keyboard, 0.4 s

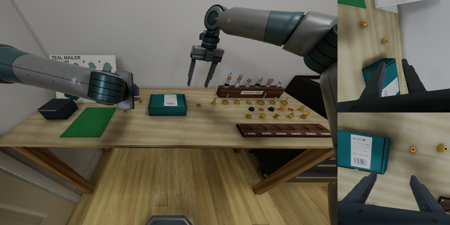R 149 263 537, -10 99 0, 99 10 1, 80. L -155 278 469, -1 55 84, -1 -84 55, 39. Base. Head 0 40. Camera 451, 0 65 76, 100 0 0

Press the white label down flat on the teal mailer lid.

R> d3 r1
